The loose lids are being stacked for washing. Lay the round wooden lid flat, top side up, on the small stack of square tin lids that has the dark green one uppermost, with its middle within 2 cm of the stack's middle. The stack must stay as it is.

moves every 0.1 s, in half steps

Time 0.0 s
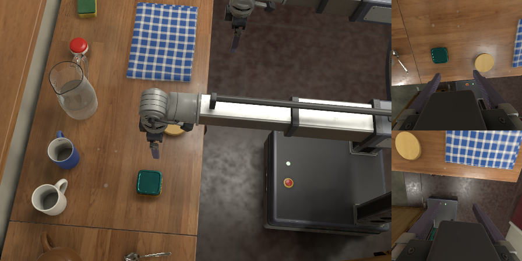C569 R544773427500600500507500600080e569710424 L488773340500600500507500600080e513710338

R502498501 L502498501
R491498496499494502500 L499498502501506502500
R474498487496484507500 L499498504505514505500
R459496477493476511500 L498496508508524510500
R449496472492470514500 L499496510509530513500
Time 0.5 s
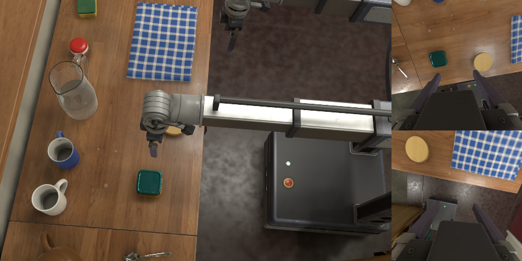C569 R537772424495600497494503600080e566710424 L487773341495600504519497598080e514710337

R444494469490464516500 L500494515511534513500
R445494467490464516500 L502494515513536514500
R448492463490464514500 L504492518512536516500
R448490462492464516500 L506490518510536515500
R452490461492464516500 L508490519511534513500
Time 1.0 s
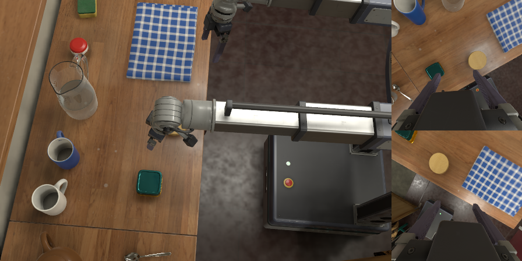C569 R523771415484598485462508592080e559710422 L488771346486598517550492586080e521710334

R454488461490464516500 L511488520511534513500
R455486459490464516500 L513486520510536515500
R457486458490464516500 L515486521510536515500
R462486457490464516500 L519486522513536514500
R464486457490464516500 L521484522513534514500
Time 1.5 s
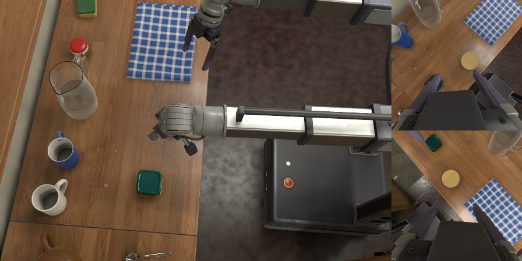C569 R512768404479593470433508574080e551710421 L491768351482593532575492565080e527710331

R467484458492464516500 L524484521511534513500
R470482457490464516500 L525484521511536513500
R472482457490464516500 L530482520511536513500
R474482458490464516500 L532482521512536516500
R481484464492468514500 L531482516511530513500
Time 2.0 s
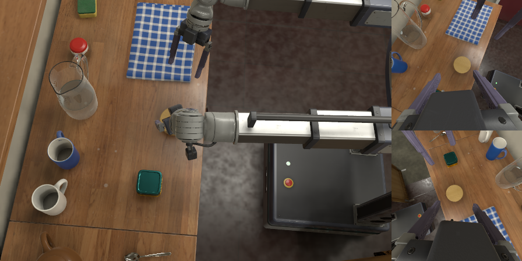C569 R504765393478587456412502548080e544710419 L498765356483587547593498538080e533710328

R487484470493474511500 L526484513508524510500
R492488481496484507500 L516490508505516505500
L507494504
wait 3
L502498501
hold
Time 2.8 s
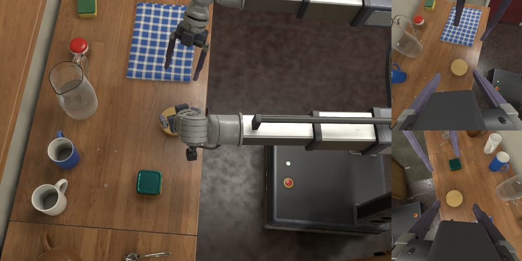C569 R503763390479585451408500539080e541710419 L501763358485585551596500529080e535710326

L504496501
hold
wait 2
L500498500
R502504501e500506500 L502504501e500506500
R502514501e500516500 L502514501e500516500
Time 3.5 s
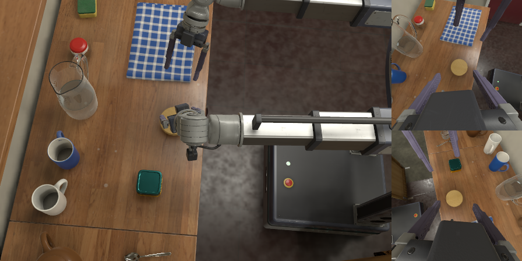C569 R503764390479585452408500539080e541710419 L501764358485585551596500529080e536710326

R502526499e500530500 L502526501e500530500
R502538499e500538500 L500538500e499538502
R502548501e499544498 L502548501e499544504
R502556501e495548495 L502556501e498548506
R500554500498500499500e495546497 L502556501e498546506
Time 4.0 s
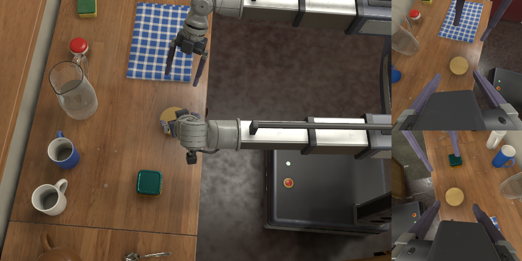C569 R503774390479585452408500539080e541720418 L501774358485585550596500529080e536720327

R500552500e497546497 L500554500e499546504
R502554501e499546498 L500554500e499546502
R502552501e501546498 L502552501e500546500
R502552501e501546498 L502552499e502546501
R502550501e500546500 L502550499e501546498
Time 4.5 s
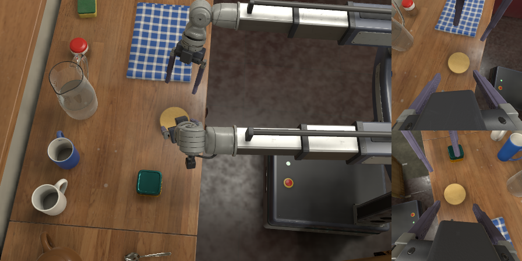C569 R503787390480586453408500539080e540733418 L501787358485586549596500529080e535733327

R502554501e501546498 L502552501e500546500
R500552500e501546498 L502552501e499546502
R500552500e499546498 L500552500e499546502
R502552501e501546498 L500552500e500546500
R502554501e501546498 L502554501e499546502
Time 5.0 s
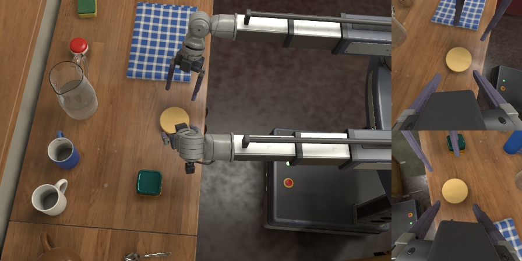C569 R503799390480586453408500539080e540745418 L501799358485586549596500529080e535745327

R502552501e501546498 L502552501e499546502
R502552501e501546498 L502550501e500546500
R502548501e502546501 L501548498e501546498
R500540500e503546505 L502540499e502546494
R500530500e503536505 L502530501e502536494
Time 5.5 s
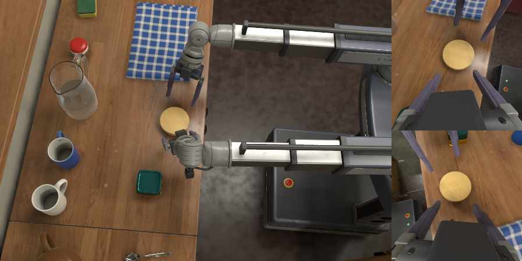C569 R503811390480585452408500539080e541758419 L501811358485585550596500529080e536758326

R502514501e502518501 L502514501e501518498
hold
hold
hold
hold
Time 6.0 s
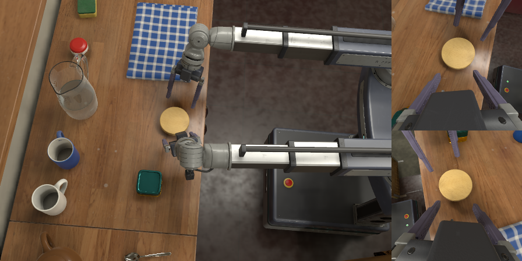C569 R503813390479585451408500539080e541760419 L501813358485585551596500529080e536760326

R502504501504500499482 L501504502496500499482
R502510499509500496500 L503510505490500497500
R503516495516500494500 L504516507483500495500
R502520492521500491500 L503520511479500494500
R501520488521500491500 L503520513479500494500
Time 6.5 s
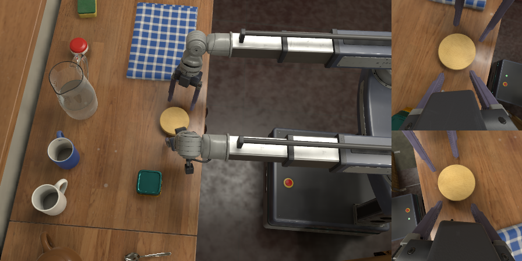C569 R503817389484591462408500539066e539760413 L502817360488591540596500529062e535760332

R500516485519500492500 L502516517481500495500
R498510483514500493500 L499510518485500496500
R497504481509500496500 L499504520
R497498481 L499498520
R499496481500500500500 L501496519
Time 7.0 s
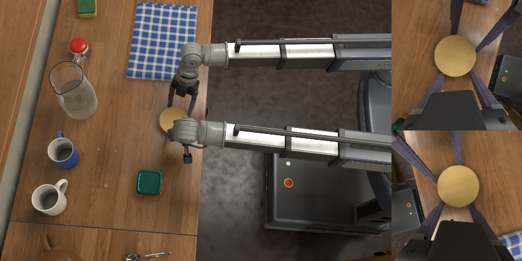C569 R502819385487595471408500540063e535760405 L501819363490595531596501530063e532760341

R499496481 L502496517
R501496482496498501500
hold
hold
R500492484491496504500 L502492515510504501500
